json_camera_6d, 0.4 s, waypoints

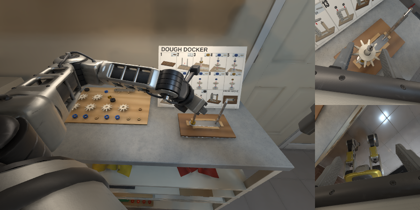R 259 48 136, 0 77 64, 82 37 -44, 110. L 154 6 458, 59 29 75, 56 53 -64, 55. Base. Head 35 40. Camera 413, 0 -77 -64
{"right": {"position": [0.259, 0.048, 0.136], "rotation": [0.575, -0.525, 0.628, 0.818, 0.369, -0.441], "gripper": 0.110}, "left": {"position": [0.154, 0.006, 0.458], "rotation": [0.586, -0.795, -0.155, 0.556, 0.534, -0.638], "gripper": 0.055}, "base": [0.000, 0.000, 0.000], "head": [0.612, 0.697]}

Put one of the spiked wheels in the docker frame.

{"right": {"position": [0.259, 0.048, 0.136], "rotation": [0.575, -0.525, 0.628, 0.818, 0.369, -0.441], "gripper": 0.110}, "left": {"position": [0.153, 0.058, 0.501], "rotation": [0.586, -0.795, -0.155, 0.555, 0.534, -0.638], "gripper": 0.049}, "base": [0.000, 0.000, 0.000], "head": [0.612, 0.697]}
